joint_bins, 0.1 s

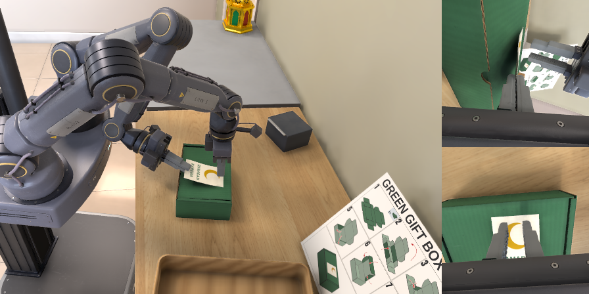R joints -14 50 11 83 -34 57 40, 526 -37 111, 5 0 -100, 6 -100 0, 20. L joints -21 68 16 133 20 -93 68, 427 -38 102, 91 -29 -29, 30 2 95, 0. Torso joints 469. Base. Camera 507 -795 842, 1 76 -65, 99 6 9

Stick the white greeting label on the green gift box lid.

128 128 128 128 128 128 128 46 128 129 128 128 128 128 128 0 128 128 128 128
